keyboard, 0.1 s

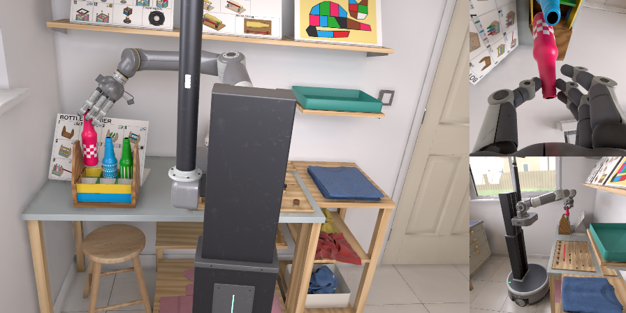R -533 464 1439, -58 78 -23, 23 -11 -97, 24, tips 0 -23 175, 30 32 178, 0 24 179, -30 32 178. Base. Camera 814, 3 38 92, 100 -9 0

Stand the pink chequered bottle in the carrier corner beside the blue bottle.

> f3 s2 k1 x15
